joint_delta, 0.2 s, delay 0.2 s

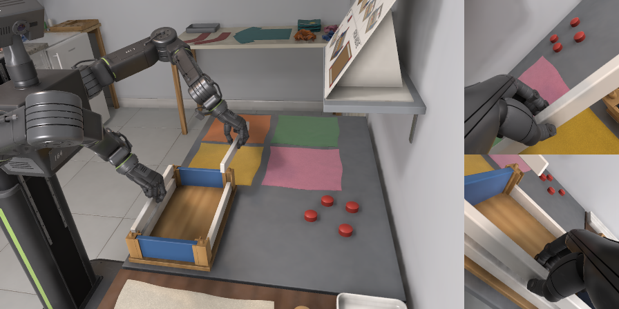R joints 117 17 -129 138 51 -72 131, 383 -48 82, 0 0 -100, 100 -1 0, 9, tips 13 26 104, 21 47 105, 5 48 106, -8 36 47, -18 35 43. L joints 111 47 -120 107 62 -54 72, 573 196 126, 1 0 -100, -100 1 -1, 9, tips 13 -27 105, 21 -47 106, 5 -49 105, -8 -36 47, -18 -35 43. Torso joints 644. Base. Camera 812 -799 713, -21 83 -52, 98 21 -7

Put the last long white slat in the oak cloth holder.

R484485492491488491504491t502517494i497489495m499492497r500499501l500500500 L500500500500500500500491t504481493i496514494m499505498r500501501l500501501
